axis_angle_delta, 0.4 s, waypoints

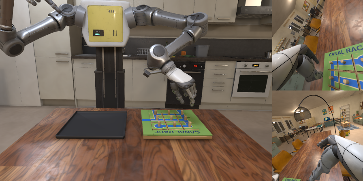R 593 -149 493, 22 75 -62, 98 -18 13, 104, tips 9 -10 133, 25 112 135, 7 113 135, -11 113 131. L 633 384 119, -14 36 -92, -83 -55 -9, 19, tips 15 -26 134, 16 -74 136, 7 -47 76, -11 -44 68. Camera 1333 140 351, -97 5 -25, 5 100 1

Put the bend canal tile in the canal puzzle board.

right position: 0.0 0.0 0.0; rotation: -0.67 -0.55 -0.50 0.1
left position: -5.5 -1.5 5.8; rotation: 0.13 0.92 0.37 0.6; gripper: 4.1; thumb: -0.2 1.4 0.0; index: 0.0 -1.5 0.0; middle: 0.0 0.0 0.4; ring: 0.0 0.1 0.2
